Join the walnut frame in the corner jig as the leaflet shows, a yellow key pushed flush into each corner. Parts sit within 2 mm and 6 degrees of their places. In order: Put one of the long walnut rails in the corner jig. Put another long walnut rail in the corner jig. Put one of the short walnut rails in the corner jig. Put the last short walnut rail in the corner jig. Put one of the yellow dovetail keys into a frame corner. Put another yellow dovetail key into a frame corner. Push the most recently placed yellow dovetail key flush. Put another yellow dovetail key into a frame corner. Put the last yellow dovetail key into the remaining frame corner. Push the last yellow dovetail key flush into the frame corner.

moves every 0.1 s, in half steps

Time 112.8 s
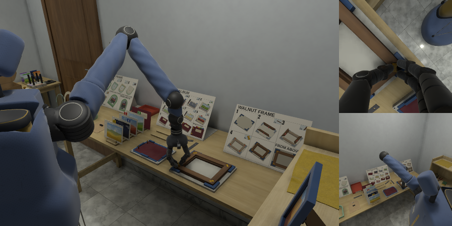C524 R501702544501600498400501496007t500484676i515513678m485514678e439542599

hold
R499500496
Ri500498499
R498500498t500501500i500499500m500499500
Rt500499500i500501500m500501500
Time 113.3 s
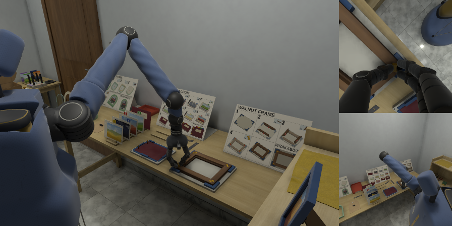C524 R501703544501600498400501496007t500484676i515513678m485514678e439543599

Rt500498500i500502500m500503500
Rt500498500i500503500
Rt500498500i500502500
hold
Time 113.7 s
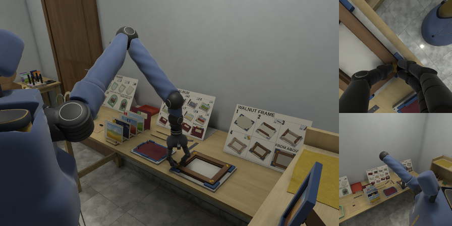C524 R501703544501600498400501496010t500483676i515515678m485516678e439543599

Rt500498500
Ri500502500m500502500
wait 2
R488494498t500496500i500504500m500504500
R476492498i500504501m500504501
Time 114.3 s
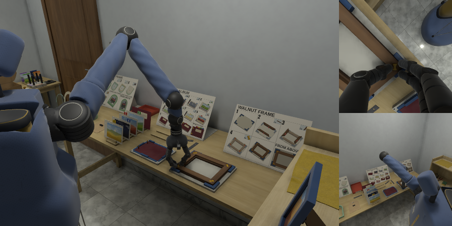C524 R501702544501600498400501496015t500480676i515517678m485518677e439542599

R472494498t500498500i500504500m500502500
R474498498i500502500
R484504497t500501500m500499500
R496506497
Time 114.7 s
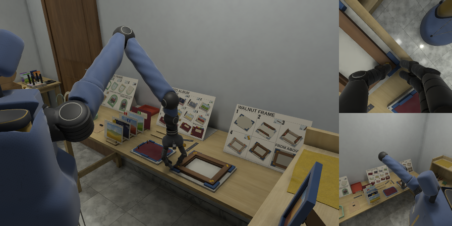C524 R496702544502600498400502496020t500478676i515520678m485520678e435542600

hold
hold
hold
R498488500t500488501i500509500m500509500
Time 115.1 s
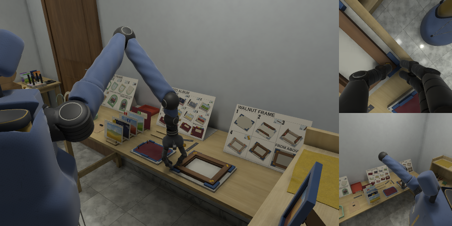C524 R496703544502600498400502496019t500479676i515521678m485520678e436543601

R500470500t500482501i500513500m500513500
R504442501502500498500t500487500i500511500
R509420506505500495500t500495500e465442476
R518408513508500489500t500501500e458436471
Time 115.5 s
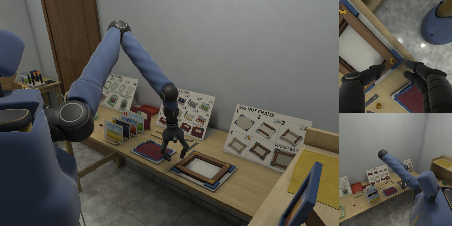C524 R497692545503600500400503496046t500464677i515533678m485532678e430534597

R529406519510500485500e458438471
R540414527513500482500
R550426532516500478500
R550444532518500477500
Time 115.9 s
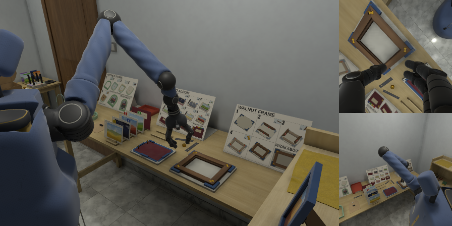C524 R508673552518598511402519497045t500466677i515533678m485533678e421522591

R544460527518500479500
R537474522513500482500
R530484517510498485500
R518492511508498489500
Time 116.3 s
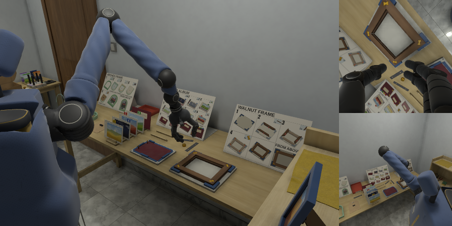C524 R516668557529594520405530499045t500466677i515533678m485533678e420520590

R509496506505500493500e508502499
R504496501e506502499
R500496498
hold
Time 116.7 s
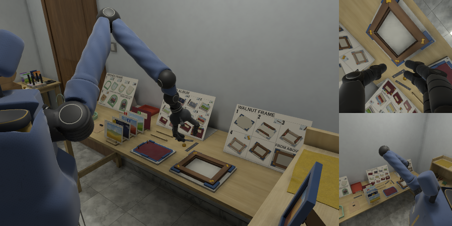C524 R517668558531593521405532499045t500466677i515533678m485533678e421519589

hold
hold
hold
hold
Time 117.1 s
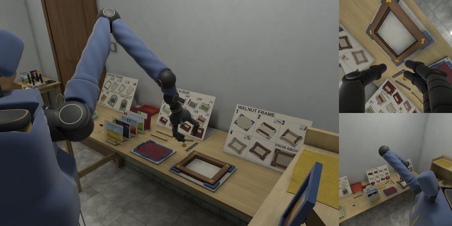C524 R517668558531593521405532499045t500466677i515533678m485533678e420519589

hold
hold
hold
hold
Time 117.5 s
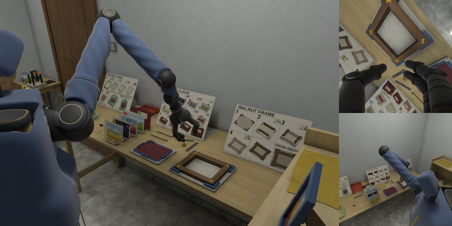C524 R517668558531593521405532499045t500466677i515533678m485533678e421519589

done
